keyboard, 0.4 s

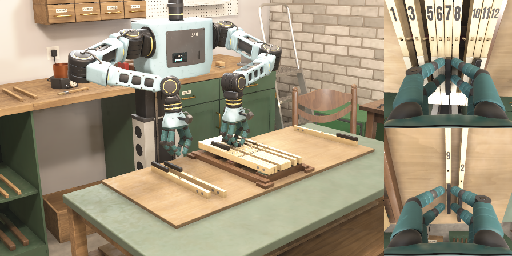R -58 550 1568, 8 99 -14, -77 -3 -64, 10, tips 18 -14 130, 19 12 130, -19 13 130, -19 -14 129. L 147 568 1718, 4 100 2, -79 4 -62, 10, tips 19 13 130, 19 -13 131, -19 -13 131, -19 13 131. Base. Camera 652, -1 29 96, 100 2 0

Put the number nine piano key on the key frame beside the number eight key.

R> a3 f28 w1 i5 j3 z5 ring 0 3 1 L> r28 s1 x1
